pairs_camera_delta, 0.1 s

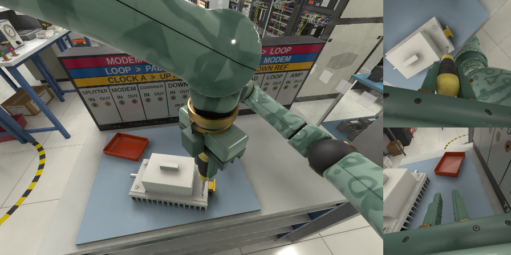R -7 -24 547, -87 47 18, -22 -68 70, 20. L 28 75 315, 0 72 70, 60 56 -57, 29. Base. Head -7 44. Camera 491, 0 -72 -70

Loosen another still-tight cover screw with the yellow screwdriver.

R: position x=+0 y=+0 z=+0 | L: position x=-1 y=+2 z=+1 rotation rx=+0.0 ry=-19.9 rz=-19.4 grip=-29 | base forward=+0 left=+0 turn_left=+0.0
